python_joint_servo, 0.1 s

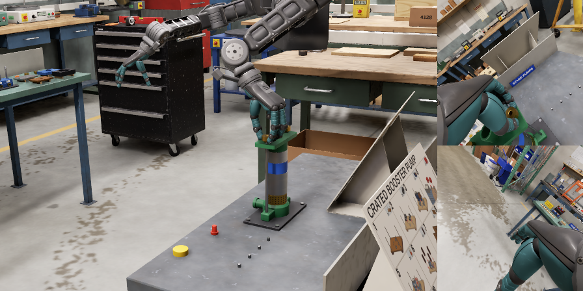R joints 68 44 -80 99 -138 66 -119, 612 -174 207, 0 0 -100, 100 0 0, 96, tips 15 -12 123, 21 106 124, 4 106 125, -13 107 122. L joints 40 117 -73 107 -104 83 -40, 181 716 239, 0 0 -100, 78 -62 0, 18, tips 15 -29 124, 24 -62 126, 6 -62 125, -11 -43 56. Torso joints 388. Base. Camera 336 2137 663, -2 -95 -30, -100 3 -2
right.servo_j([1.184, 0.775, -1.396, 1.727, -2.413, 1.158, -2.072])
right.gripper.move(0.096)
right.move_thumb(0.015, -0.012, 0.123)
right.move_index(0.021, 0.106, 0.124)
right.move_middle(0.004, 0.106, 0.125)
right.move_ring(-0.013, 0.107, 0.122)
left.servo_j([0.699, 2.050, -1.282, 1.864, -1.812, 1.454, -0.699])
left.gripper.move(0.018)
left.move_thumb(0.015, -0.029, 0.124)
left.move_index(0.024, -0.062, 0.126)
left.move_middle(0.006, -0.062, 0.125)
left.move_ring(-0.011, -0.043, 0.056)
torso.move(0.388)
base.move(0.000, 0.000, 0.000)

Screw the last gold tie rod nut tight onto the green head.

left.servo_j([0.692, 2.181, -1.362, 2.020, -2.021, 1.165, -0.964])
left.gripper.move(0.003)
left.move_thumb(0.016, -0.044, 0.120)
left.move_index(0.023, -0.054, 0.124)
left.move_middle(0.006, -0.057, 0.123)
left.move_ring(-0.011, -0.043, 0.055)
